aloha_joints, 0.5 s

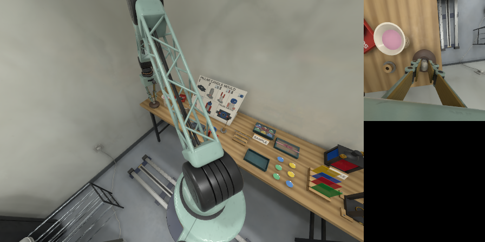R joints 28 53 87 0 40 -12, 803 -417 866, -1 0 -100, 28 96 0, 25. Torso joints 159. Camera 27 148 1586, 40 -52 -75, -79 -61 0
[0.495, 0.933, 1.521, -0.001, 0.698, -0.212, 0.14, 0.159]

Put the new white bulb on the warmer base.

[0.495, 0.932, 1.521, 0.000, 0.689, 0.627, 0.10, 0.159]
